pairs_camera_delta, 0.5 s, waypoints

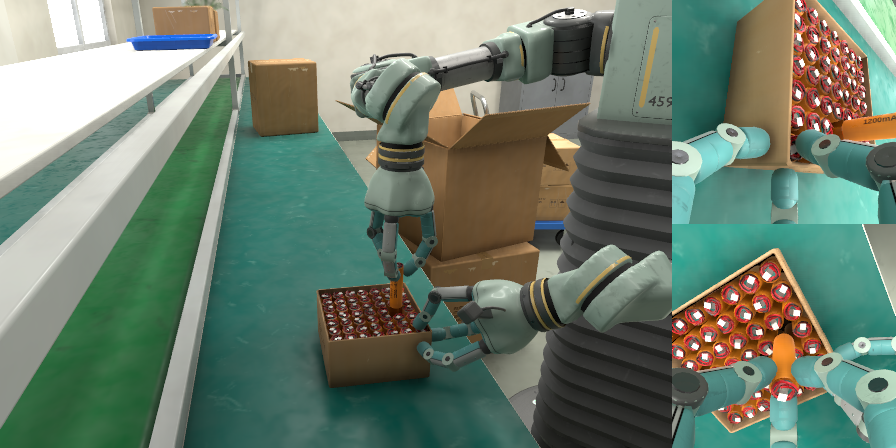R 87 62 732, 1 93 37, 62 28 -73, 12, tips 0 -14 146, 12 7 146, -13 7 145. L 127 151 703, -72 34 61, -47 -88 -6, 21, tips 0 17 146, 17 -9 146, -16 -9 147. Camera 1223, -2 -93 -37

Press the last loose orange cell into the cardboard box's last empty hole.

R: position x=+0 y=+12 z=+4 grip=-12 thumb thumb_x=+0 thumb_y=+12 thumb_z=-6 index index_x=-14 index_y=-8 index_z=-8 middle middle_x=+14 middle_y=-9 middle_z=-8 | L: position x=-1 y=+0 z=+1 rotation rx=+0.0 ry=-0.1 rz=+0.0 grip=-15 thumb thumb_x=+0 thumb_y=-3 thumb_z=-1 index index_x=-5 index_y=+2 index_z=-2 middle middle_x=+7 middle_y=+3 middle_z=-4
